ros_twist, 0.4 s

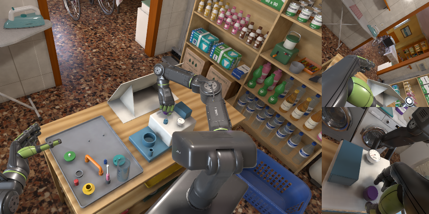R 441 -445 147, 0 -1 -100, -89 45 -1, 27, tips 15 18 124, 15 76 126, 6 44 74, -10 41 65, -22 39 59. L 483 161 433, 7 -100 0, -97 -7 25, 96, tips 15 12 123, 21 -106 124, 4 -106 125, -13 -107 122, -28 -104 102. Base. Camera -7 330 1060, 38 -60 -71, -75 -65 15

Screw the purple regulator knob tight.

right_twist: {linear: {x: 0.000, y: 0.000, z: 0.000}, angular: {x: 0.00, y: 0.00, z: 0.00}}
right_gripper: {position: 0.018}
right_thumb: {thumb_x: 0.000, thumb_y: 0.012, thumb_z: 0.000}
right_index: {index_x: 0.000, index_y: -0.018, index_z: 0.000}
right_middle: {middle_x: 0.000, middle_y: 0.000, middle_z: 0.000}
right_ring: {ring_x: 0.000, ring_y: 0.000, ring_z: 0.000}
right_little: {little_x: 0.000, little_y: 0.000, little_z: 0.000}
left_twist: {linear: {x: 0.000, y: 0.001, z: 0.000}, angular: {x: 0.00, y: 0.00, z: 0.00}}
left_gripper: {position: 0.096}
left_thumb: {thumb_x: 0.000, thumb_y: 0.000, thumb_z: 0.000}
left_index: {index_x: 0.000, index_y: 0.000, index_z: 0.000}
left_middle: {middle_x: 0.000, middle_y: 0.000, middle_z: 0.000}
left_ring: {ring_x: 0.000, ring_y: 0.000, ring_z: 0.000}
left_little: {little_x: 0.000, little_y: 0.000, little_z: 0.000}
cmd_vel: {linear: {x: 0.000, y: 0.000}, angular: {z: 0.000}}
